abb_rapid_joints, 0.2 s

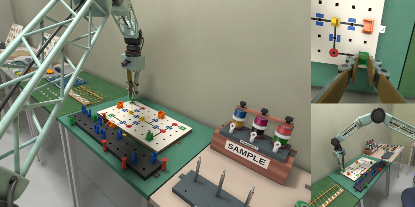R joints -35 56 64 0 60 35, 842 571 62, 0 0 -100, 0 100 0, 23. Torso joints 58. Base. Camera 103 -249 530, 69 58 -43, 67 -74 7
MoveAbsJ [-35.1,55.6,64.3,-0.1,59.9,35.4], vmax, fine, tool0;
g_MoveTo 23.0;
Set_torso [57.5];
Set_base [0.0,0.0,0.0];

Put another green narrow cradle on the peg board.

MoveAbsJ [-35.1,55.9,64.3,0.0,59.7,35.4], vmax, fine, tool0;
g_MoveTo 13.5;
Set_base [0.0,0.2,0.0];
